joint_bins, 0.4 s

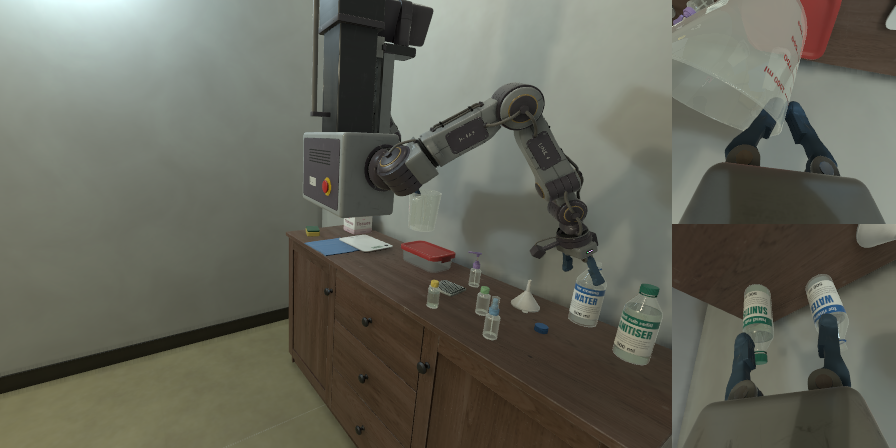R joints 138 30 -13 100 4 -5 -20, 450 -427 991, 43 -12 -89, 26 97 0, 72. L joints 155 -11 -17 123 -31 -6 -1, 422 203 1086, 45 -19 -87, 13 98 -15, 2. Torso joints 549. Base. Camera -422 -872 1288, 41 88 -25, 91 -41 4

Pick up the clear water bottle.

128 128 128 128 128 128 128 255 128 128 128 128 128 128 128 0 128 135 133 151
